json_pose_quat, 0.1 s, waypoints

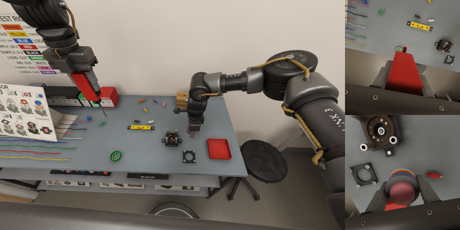R 517 -66 940, 0 0 -100, 100 5 0, 56. L 460 310 1247, -1 1 -100, 4 -100 -1, 42. Base. Camera 127 5 1518, 64 5 -76, 7 -100 0
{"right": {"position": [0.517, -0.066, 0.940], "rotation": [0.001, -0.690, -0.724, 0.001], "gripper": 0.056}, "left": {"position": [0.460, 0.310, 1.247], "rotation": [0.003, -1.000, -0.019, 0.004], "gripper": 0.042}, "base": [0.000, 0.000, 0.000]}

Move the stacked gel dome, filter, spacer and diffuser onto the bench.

{"right": {"position": [0.518, -0.067, 0.928], "rotation": [0.002, -0.690, -0.724, -0.002], "gripper": 0.050}, "left": {"position": [0.460, 0.311, 1.247], "rotation": [0.003, -1.000, -0.015, 0.004], "gripper": 0.032}, "base": [0.000, 0.000, 0.001]}
